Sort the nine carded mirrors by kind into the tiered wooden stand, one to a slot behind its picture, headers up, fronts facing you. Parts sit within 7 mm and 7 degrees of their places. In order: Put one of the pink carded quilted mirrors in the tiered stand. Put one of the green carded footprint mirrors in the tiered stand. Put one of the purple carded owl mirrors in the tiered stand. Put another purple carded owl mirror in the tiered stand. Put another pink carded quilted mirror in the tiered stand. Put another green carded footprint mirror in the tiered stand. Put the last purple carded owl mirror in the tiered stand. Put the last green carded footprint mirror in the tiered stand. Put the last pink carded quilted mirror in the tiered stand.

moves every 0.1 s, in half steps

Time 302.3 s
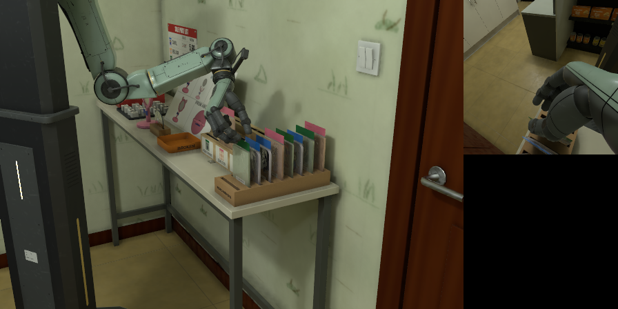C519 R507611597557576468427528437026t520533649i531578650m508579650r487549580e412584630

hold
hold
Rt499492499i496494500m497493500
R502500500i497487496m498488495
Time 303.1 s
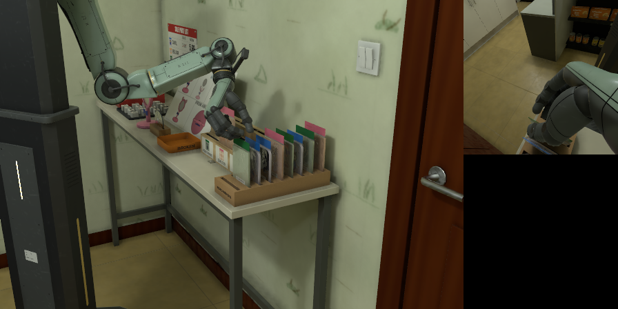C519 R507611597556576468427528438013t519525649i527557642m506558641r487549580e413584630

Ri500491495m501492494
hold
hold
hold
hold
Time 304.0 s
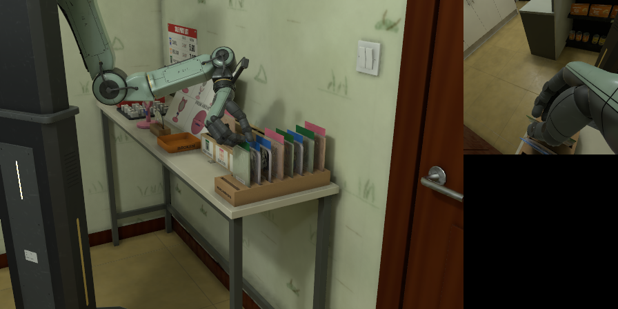C519 R507618596557576467427528438006t519526649i527550639m507552636r487549580e411585629

R506522500
R508510504
hold
hold
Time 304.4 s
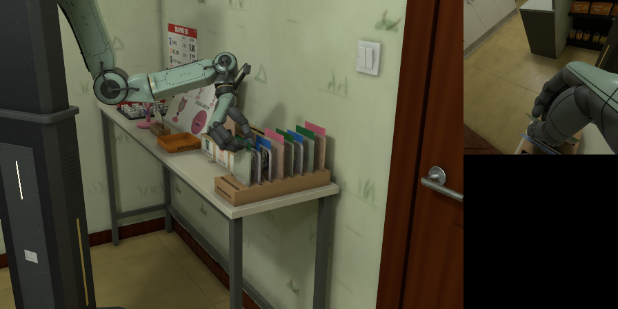C519 R509622597557575467427528438006t519526649i527550639m507552636r487549580e412584630

hold
Rt500511501
Rt501517499
Rt502519498
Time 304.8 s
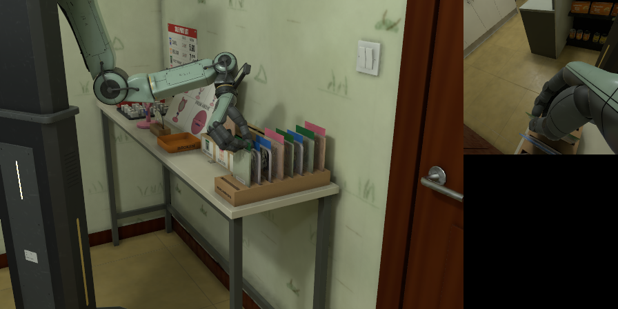C519 R508622597557576467427528438000t519536649i527551639m507553636r487549580e412584630

Rt504522495
Rt504523494i499499499m500499500
Rt503523493i499497497m500496499
Rt503522493i499494495m499493497
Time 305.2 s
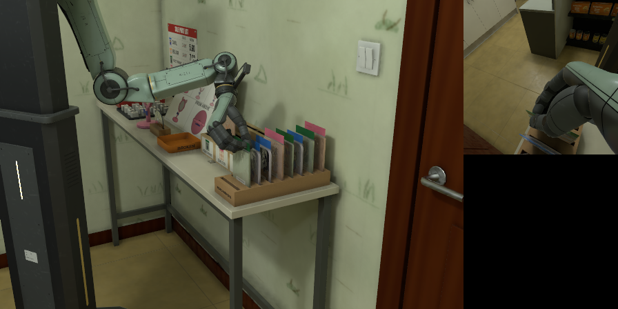C519 R508621597557576467427528438000t520540649i527553640m508556639r487549580e412584630

Ri500491494
Ri500491494m498492496
hold
hold
R498482496
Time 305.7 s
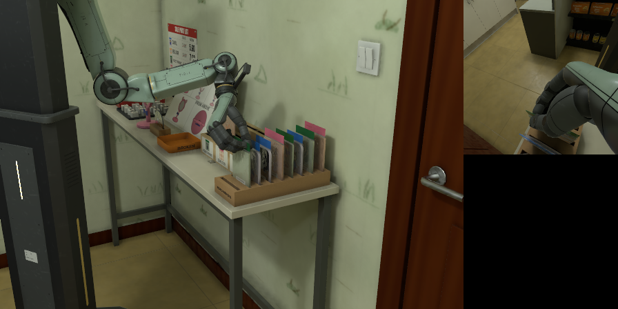C519 R508621597557576467427528438000t520540649i526552639m507555639r487549580e412584630

R494460494
R492446494
R490444498500496500500
R484454510498482502500
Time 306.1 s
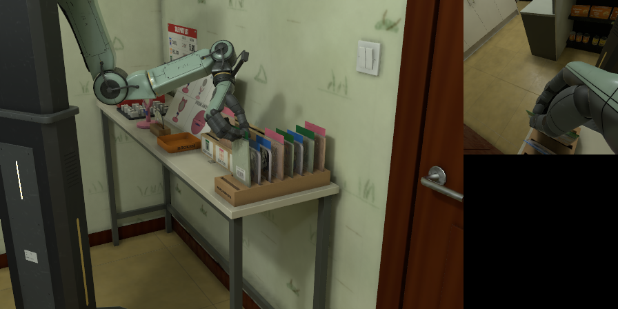C519 R507611596557576468427528437000t520540649i526552639m507555639r487549580e412584629

R480468524496464504500
R473480538496446504500
R469486549496436504500
R467488559496432504500
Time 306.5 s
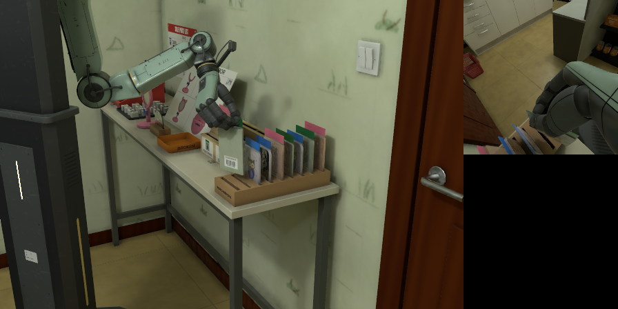C519 R502606605562577489454524414000t520540649i526552639m507555639r487549580e397587629

R469488567498430504500
R473488574498430504500
R477488580500430502500
R479488584502428500500
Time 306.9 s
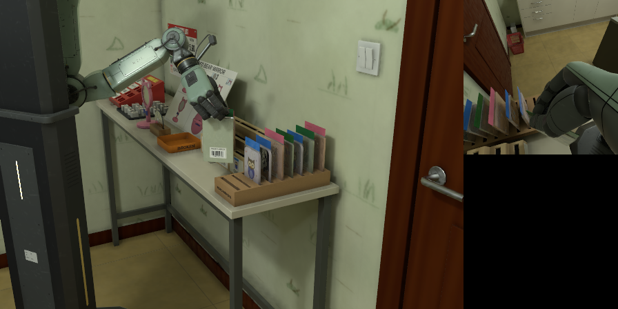C519 R495603622557580520504522402000t520540649i526552639m507555639r487549580e380587626

R480488586502428500500
R480488588504430500500
R482492592504430500500
R482494594504428500500
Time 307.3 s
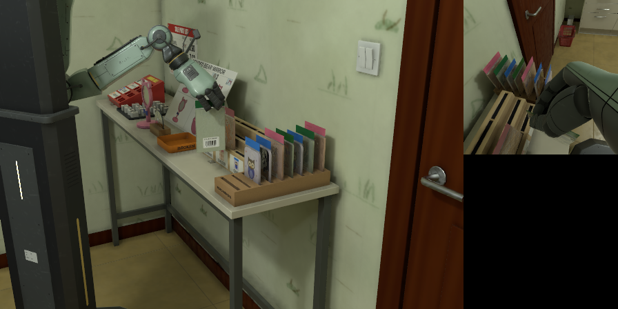C519 R490601643539580547553522418000t520540649i526552639m507555639r487549580e371586624

R482492596504428500500
R482492594504428500500
R484494594504428500500
R484498592506430502500
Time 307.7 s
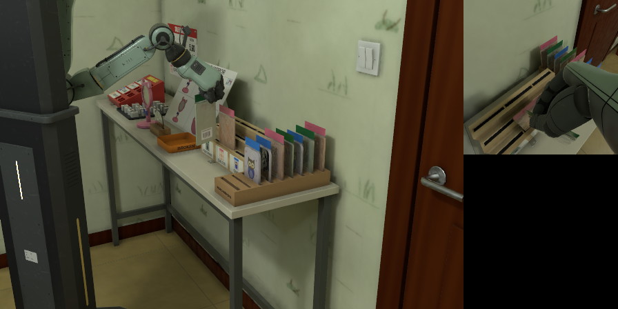C519 R484599664509579561588523458000t520540649i526552639m507555639r487549580e374586625

R486498592506428502500
R490500588506428502500
R494500586506428502500
R495502580506430500500
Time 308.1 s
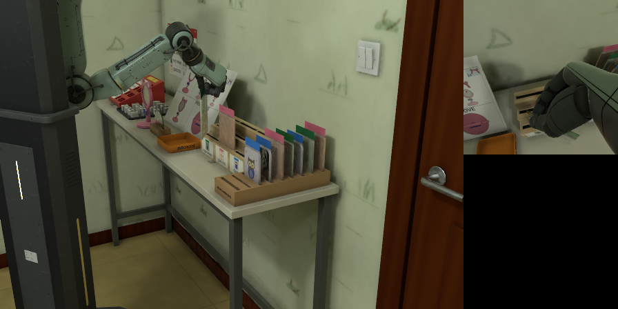C519 R480599684475577558597524510000t520540649i526552639m507555639r487549580e389587627

R499504572506432500500
R505504558502440500500
R511504542500450498500
R510504524500466498500
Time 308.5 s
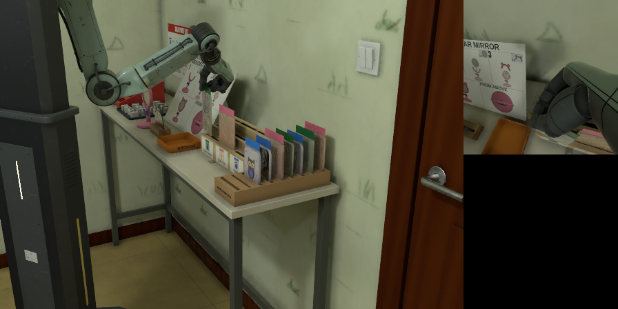C519 R480601696453577542583522552000t520540649i526552639m507555639r487549580e406586632

R506502512500482498500
R502500506500492498500
R500500502500496500500
hold
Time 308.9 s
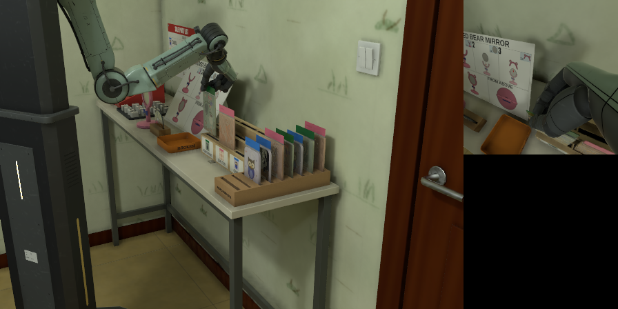C519 R480601698450578538577521560000t520540649i526552639m507555639r487549580e411585633

R502500500
hold
hold
R504504500498500498500
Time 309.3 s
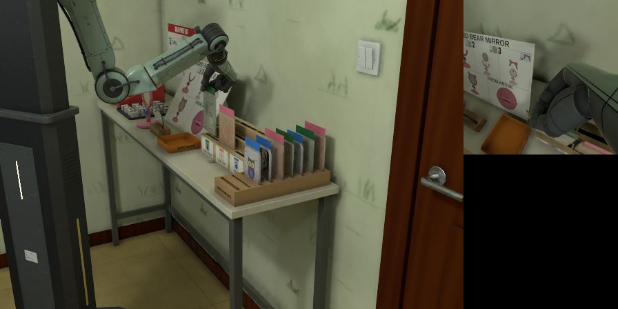C519 R480601698449578538577522560000t520540649i526552639m507555639r487549580e411585633

R508508500494498498500
R510508500
R508506500496500500500
R506504498
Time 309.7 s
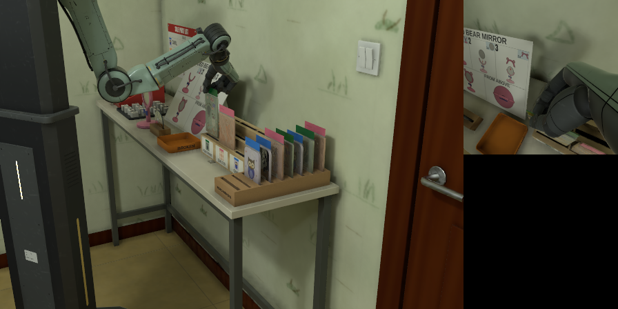C519 R482603698450579535577523560000t520540649i526552639m507555639r487549580e413584634

R502502500
R500502500
R500504500
R500506500
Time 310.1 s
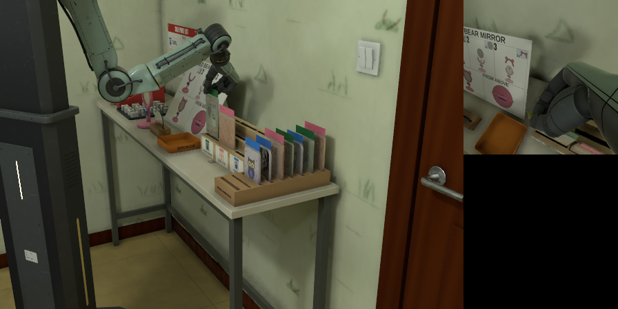C519 R483603698450579534577523559000t520540649i526552639m507555639r487549580e413584634

R500506500
R500510500
R500514500
R498518500
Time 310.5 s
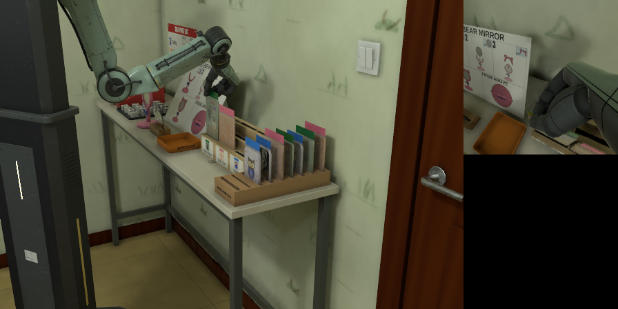C519 R483606698450579534577523559000t520540649i526552639m507555639r487549580e412584634

R500522500
R500526500
R500528498
R500530498
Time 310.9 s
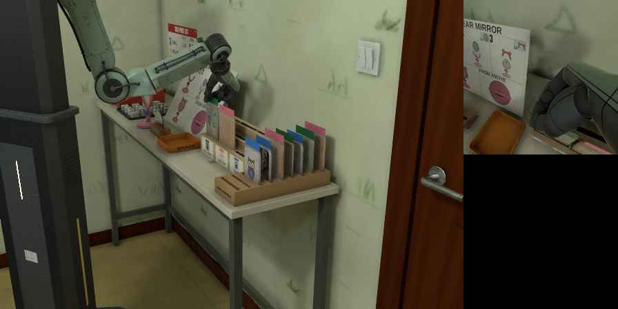C519 R483612698450579534577523559000t520540649i526552639m507555639r487549580e410585634

R500526500
R500516500
hold
hold
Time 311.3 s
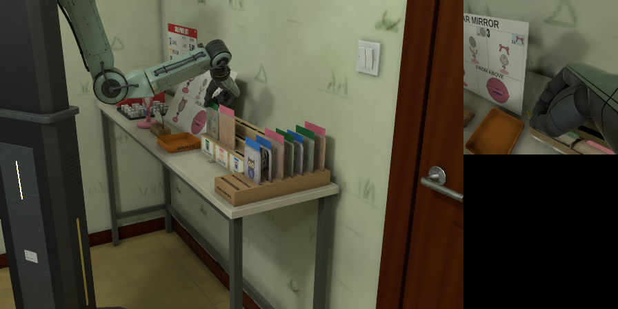C519 R483615698450579534577523559000t520540649i526552639m507555639r487549580e410585633

hold
Rt497485500i500508505m502511507
Rt498485500i499512506
Rt499484500m502511507
Rt499488499i500505503m499506504
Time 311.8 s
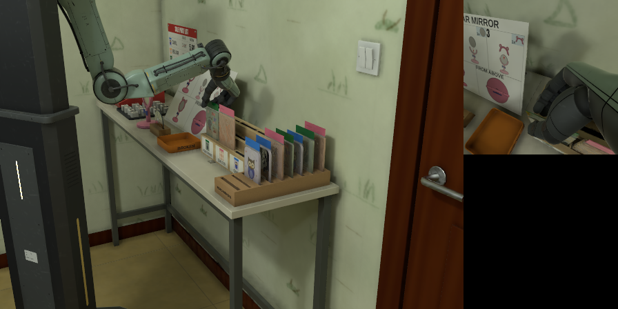C519 R483615698450579534577523559019t518526649i526562644m509566646r487549580e410585633

Rt499498499i501499501m498501503
Rt499502500
Rt500504500i501498501m498499501
Rt500503500i500500501
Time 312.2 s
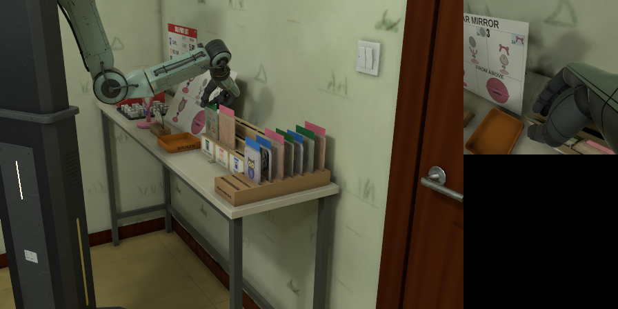C519 R483615698450579534577523559021t518524649i527562646m507567650r487549580e410585633

Ri500501502
Ri500503502m499500500
Ri500503502
Ri500504502
R500496500t502511500i504512501m503509500
R498474496
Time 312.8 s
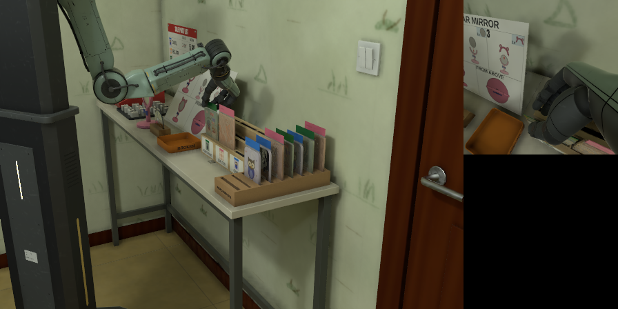C519 R483614698450579534577523559021t519531649i529572649m507572650r487549580e410585633

R500452490498500500500
R514450484492498504500
R534462477486496508500
R563484469474494510500
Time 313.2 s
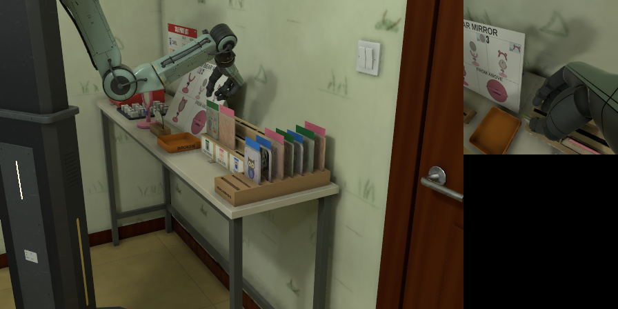C519 R487605693447580527575530558020t519536649i531576649m508576650r487549580e417583635

R585506460462492509500
R591522448452488501500
R585532436444486491500
R571528425440482483500
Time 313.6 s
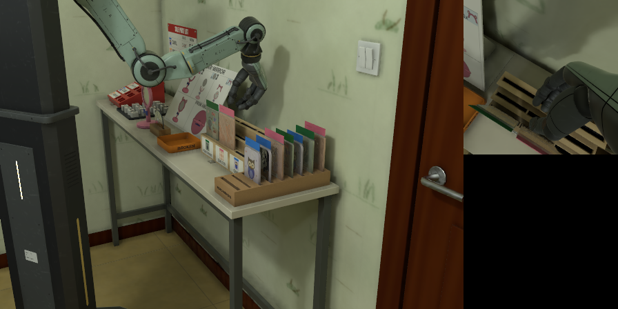C519 R506611679446584492571550549020t519536649i531576649m508576650r487549580e437574641

R555518415438476475500
R538506403439474467500
R526498396443474461500
R512494388453476455500
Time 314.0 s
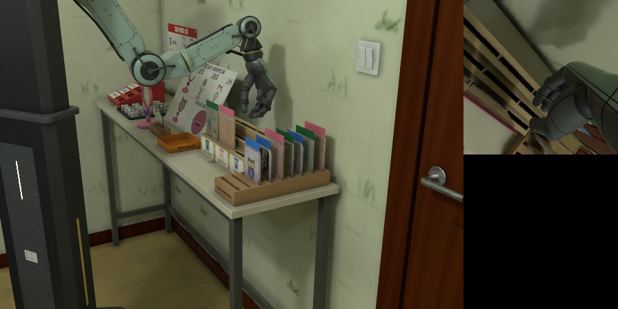C519 R516611655472581449576551540020t519536649i531576649m508576650r487549580e436574643

R500490386467476451500
R490490388481478450500
R486490394491482450500
R484492402499486452500
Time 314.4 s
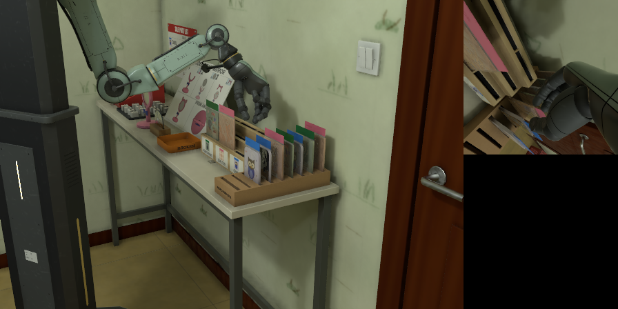C519 R516609631510579439585526547020t519536649i531576649m508576650r487549580e413584633

R482494408509488456500
R480496414515490458500
R481504430515494464500
R485510450514496474500
